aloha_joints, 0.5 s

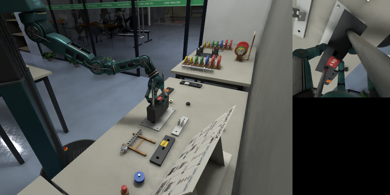R joints 29 50 52 -17 -67 -152, 594 -323 119, -2 2 -100, -57 82 2, 55, tips 0 -50 152, 25 15 149, -25 14 150. Torso joints 630. Base. Camera 227 -1067 636, 33 79 -51, 91 -40 -4
[0.514, 0.871, 0.910, -0.304, -1.176, -2.658, 0.37, 0.000, -0.050, 0.152, 0.025, 0.015, 0.149, -0.025, 0.014, 0.150, 0.630, 0.000, 0.000, 0.000]

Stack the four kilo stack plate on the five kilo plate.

[0.512, 0.870, 0.909, -0.308, -1.170, -2.654, 0.65, 0.000, -0.067, 0.151, 0.045, 0.026, 0.150, -0.043, 0.025, 0.150, 0.630, 0.000, 0.000, 0.000]
